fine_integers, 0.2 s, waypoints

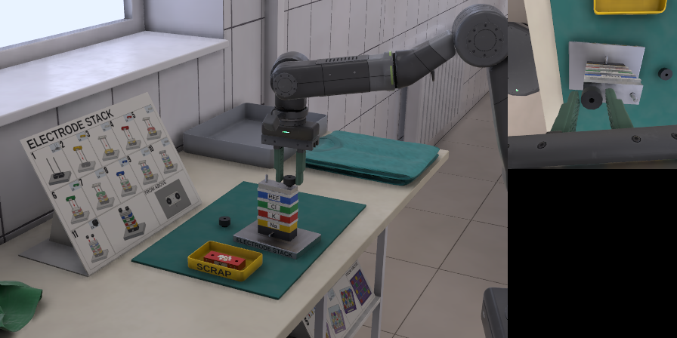R 598 -72 162, 0 0 -100, 97 -25 0, 33. Camera 446 1399 739, 14 -92 -35, -99 -15 0
59818,-7221,16170,-24860,-19199,27,3324

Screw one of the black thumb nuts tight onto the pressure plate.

59772,-7105,16133,-13670,-28279,57,3324
